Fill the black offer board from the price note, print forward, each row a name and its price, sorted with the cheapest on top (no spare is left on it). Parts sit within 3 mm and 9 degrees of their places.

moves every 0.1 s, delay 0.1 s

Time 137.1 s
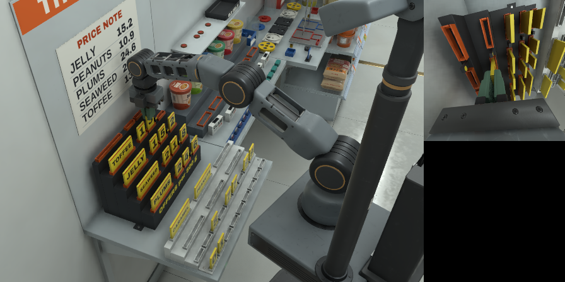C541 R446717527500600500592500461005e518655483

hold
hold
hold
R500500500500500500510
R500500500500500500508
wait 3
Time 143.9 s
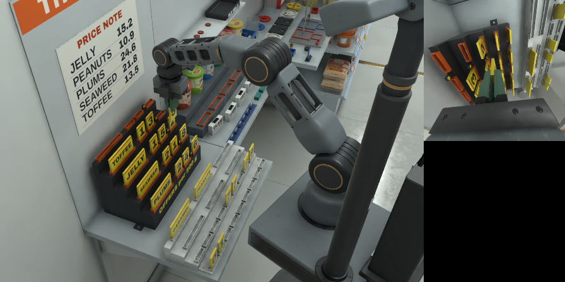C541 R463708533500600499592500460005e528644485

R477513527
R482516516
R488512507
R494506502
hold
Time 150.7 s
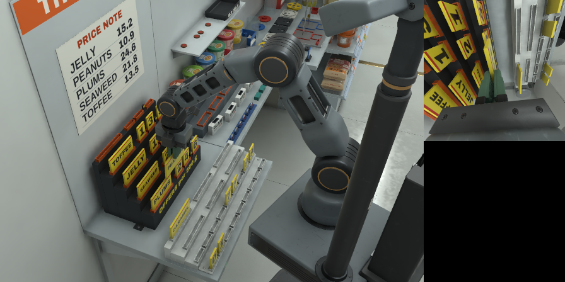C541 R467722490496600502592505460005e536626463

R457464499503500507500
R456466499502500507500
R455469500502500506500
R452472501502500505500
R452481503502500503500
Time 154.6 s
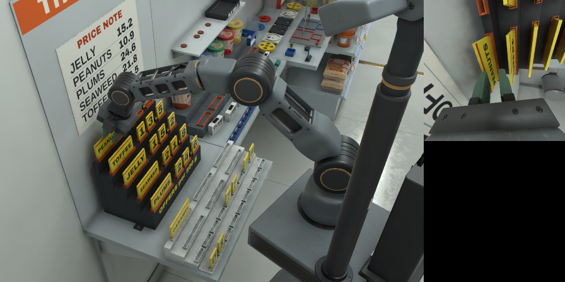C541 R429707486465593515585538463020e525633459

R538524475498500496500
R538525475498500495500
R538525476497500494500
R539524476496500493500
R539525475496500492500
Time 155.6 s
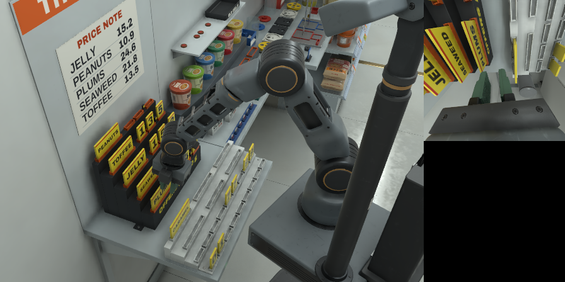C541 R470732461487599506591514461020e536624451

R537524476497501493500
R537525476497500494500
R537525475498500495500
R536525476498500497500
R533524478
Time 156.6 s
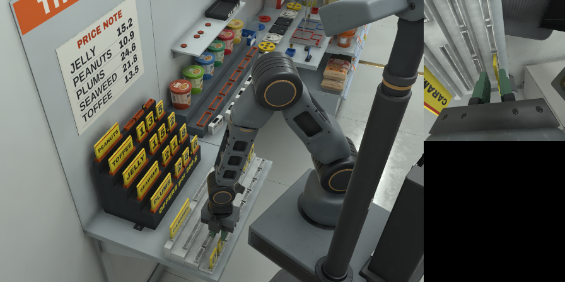C541 R505757440500600500592500460020e532626442

hold
hold
hold
hold
R501506500
R501511500500500500493
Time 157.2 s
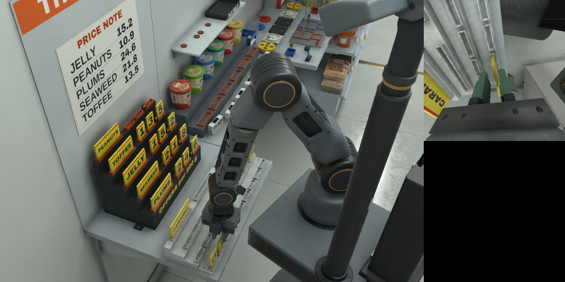C541 R505758440500600500592500460020e531627442

R500512500
R500510500
hold
hold
R500500501500500500487
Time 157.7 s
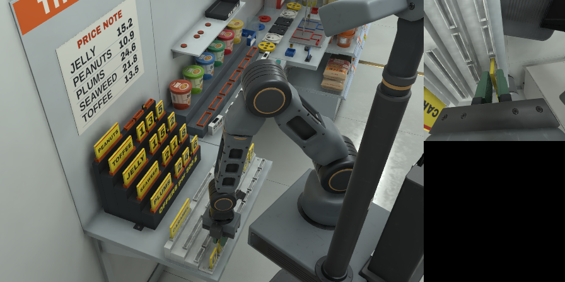C541 R505762439500600500592500460013e527630442

hold
hold
hold
R500498500
R500489500
R499478502
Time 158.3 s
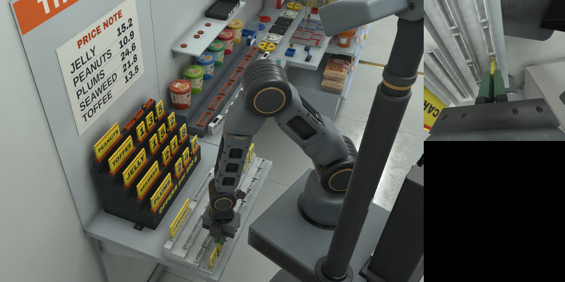C541 R505761440500600500592500460005e529629442

R491473511
R482472522
R475470531
R473469535501500500500
R471469536502500501500
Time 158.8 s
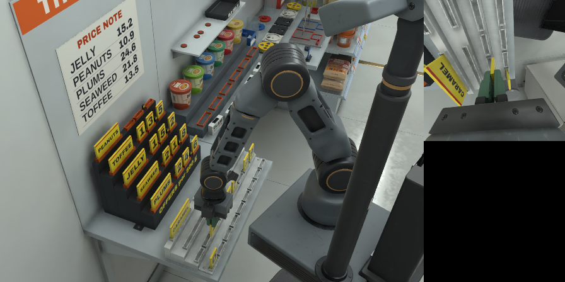C541 R498747448500600499592500460005e538623447

R470470536502500502500
R470470536502500503500
R469469536502500504500
R469470535502500504500
R469471535502500504500
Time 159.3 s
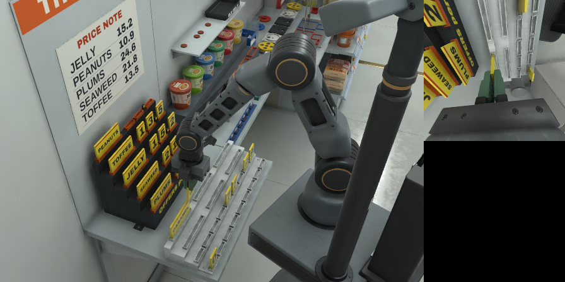C541 R481730467495600502592505460005e542621454

R469471536503500504500
R469470536503500505500
R469471536502500505500
R468472536502500504500
R468473537502500504500
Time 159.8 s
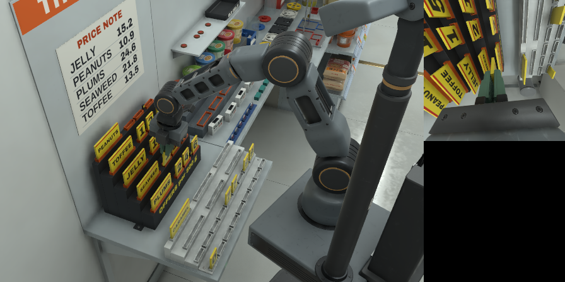C541 R461712488487599506591514461005e538624461

R468475537502500503500
R467477538501500503500
R466481539501500502500
R467489538
R470498534
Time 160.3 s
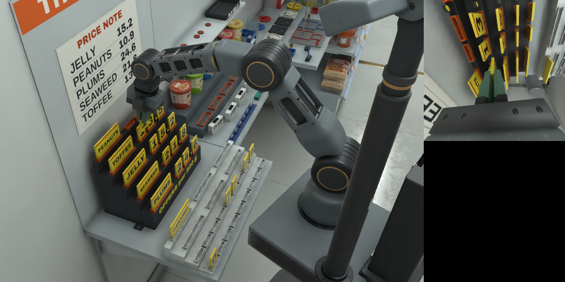C541 R444701507483598507590519461005e528633469

R478508523
R487514512
R494510505
hold
hold
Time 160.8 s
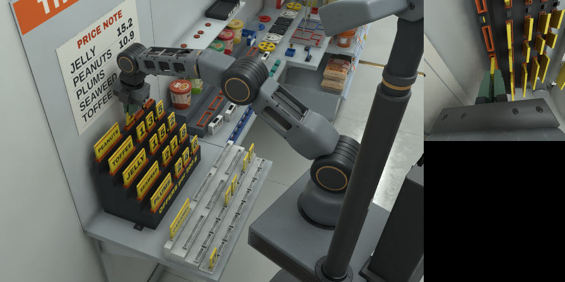C541 R434704517482598508590519461005e518648476

hold
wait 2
R500502499
R499504499500500501500
R498505500
R499505500
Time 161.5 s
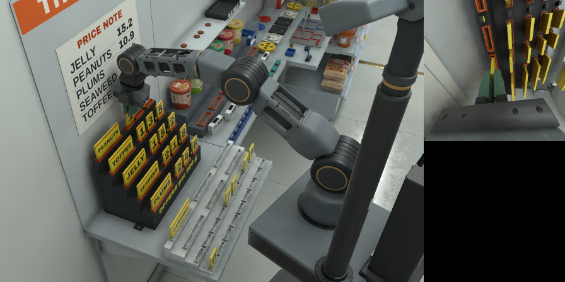C541 R434705517482598508590520461005e519648476

R499505501
R499505501
R500504500
R500502500
hold
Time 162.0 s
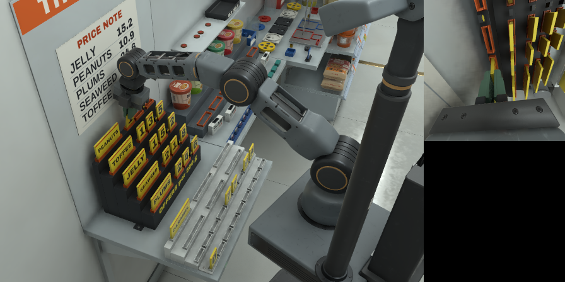C541 R433708517481598508590520461005e518649476

hold
R500500500500500500510
R500500500500500500508
hold
hold
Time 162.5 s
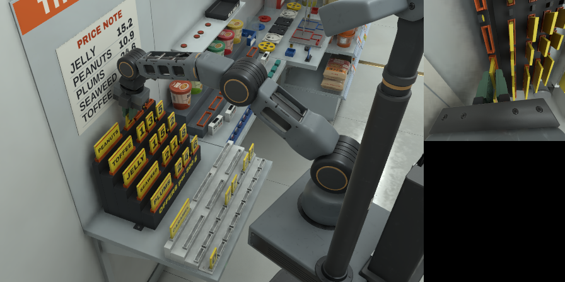C541 R433708517481598508590520461013e518649476

R500500501501500502500
R497500502503500506500
R495500502505500510500
R495500502505500511500
R496497502504500509507
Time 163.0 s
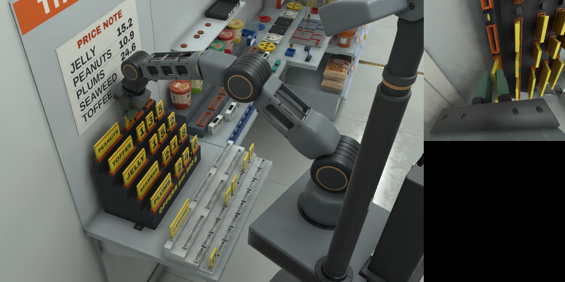C541 R432708518471595513587531462013e520645475

R498487502
R502482496
R510493483
R519507471
R524516464
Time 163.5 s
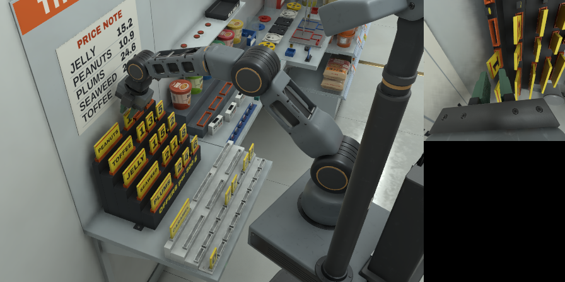C541 R434704514466593515585537463020e524638472

R526520461500500499500
R526521461499500498500
R527522462498500496500
R528522462497500495500
R528522461497500494500
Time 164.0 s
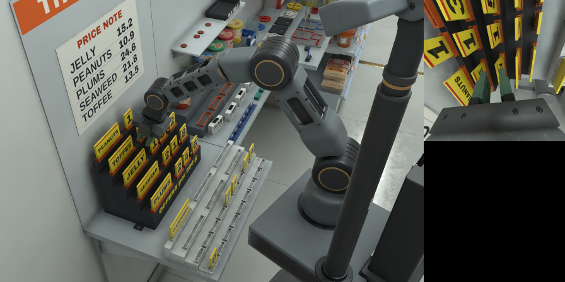C541 R449715493469594514586534462020e533627463

R528523461497500493500
R527523462496500493500
R527522462496500492500
R528523462496500492500
R528523462496500492500
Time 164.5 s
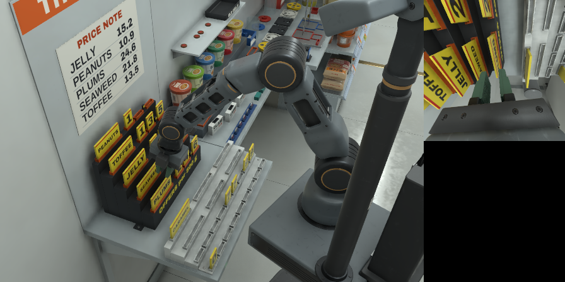C541 R465728472482598508590520461020e537624456

R528522462496500492500
R528522462496500493500
R528522462496500494500
R527523462497500494500
R527523462498500495500
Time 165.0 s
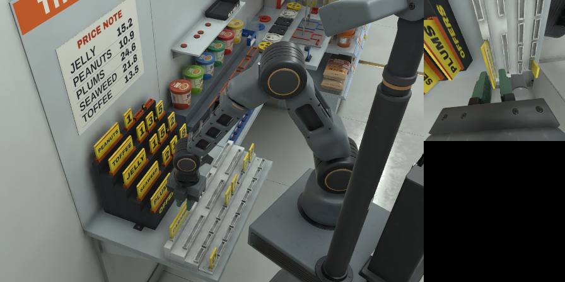C541 R483741450496600502591504460020e535624447

R527523462498500496500
R526523463
R523522465499500499500
R520520469
R515516477499500500500
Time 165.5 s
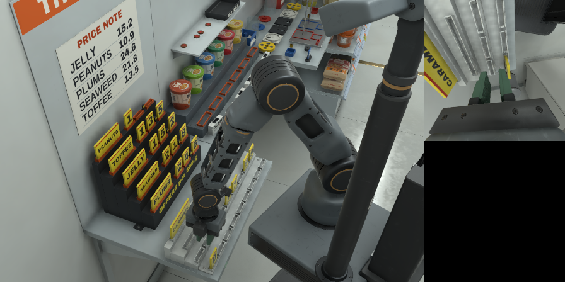C541 R496753432500600501591500460020e532626439

R510511485
R505505493
hold
hold
R500506501
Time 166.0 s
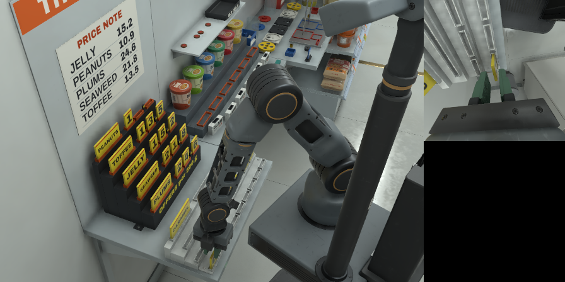C541 R499757427500600500591500460020e530628435

R501512501500500500493
R501512501
R500510500
R500506500
hold
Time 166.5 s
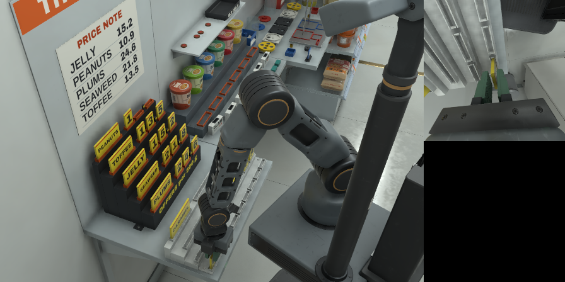C541 R499762427500600500591500459013e526632434

hold
R500499500500500500487
hold
R500500500
hold
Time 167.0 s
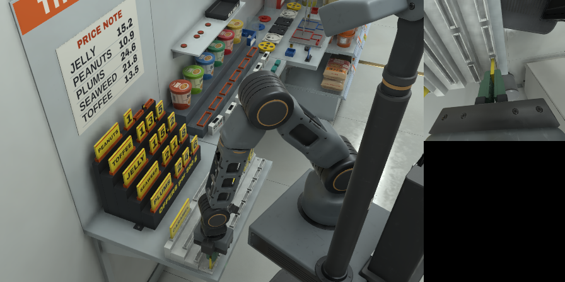C541 R500762427500600500591500459005e526632434

R500498500
R500488500
R499478502
R494474513
R488475525
R483475534
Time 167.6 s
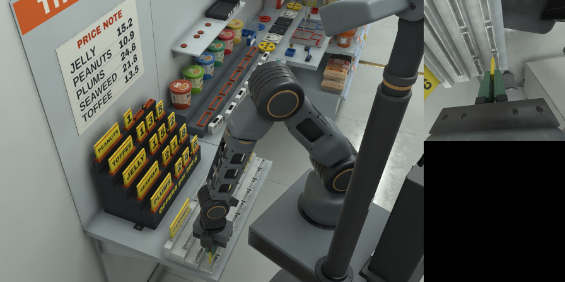C541 R499754429500600500591500460005e532627437

R481474538
R480474540
R479475540501500501500
R479475540502500502500
R479474539502500503500
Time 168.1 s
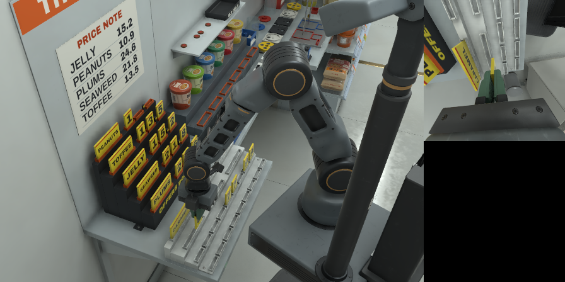C541 R488740449499600500591500460005e538622448

R479475539502500503500
R478475540502500503500
R478475540502500503500
R478475539502500504500
R479475539503500504500
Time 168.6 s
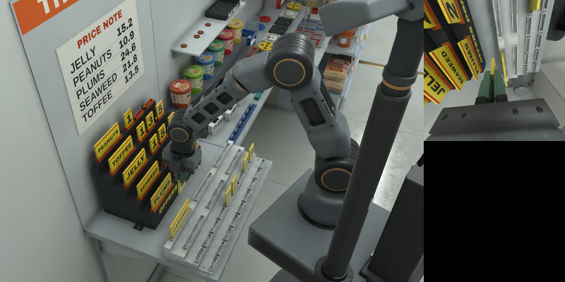C541 R475726470494600502591507460005e541621455

R478475540503500504500
R478476540502500504500
R478477540502500503500
R478477540502500503500
R478478540502500503500
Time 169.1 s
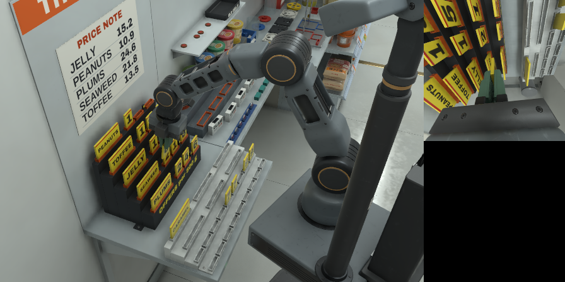C541 R461711494486599506591515460005e538625463

R477479541501500503500
R477481542501500502500
R477484542501500502500
R477486542
R477493540
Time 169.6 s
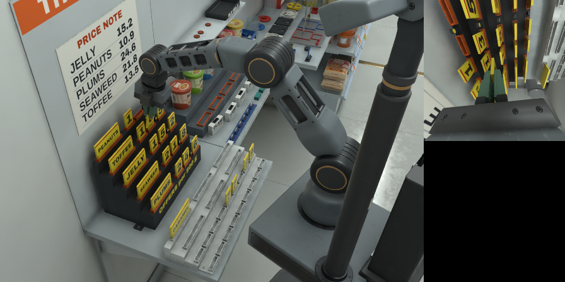C541 R449701514483598507590519461005e531633472

R478502536
R484510525
R491514513
R496509505
hold
